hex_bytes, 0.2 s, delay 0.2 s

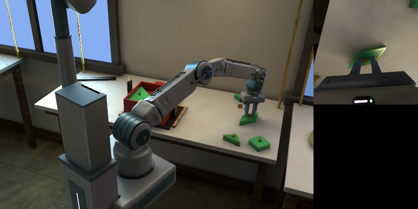R 469 898 1457, 0 100 0, -98 0 -22, 28. Base. Camera 939, 0 50 87, 100 0 0

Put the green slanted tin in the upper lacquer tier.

8098028097FF7FE7FFFFF800800800
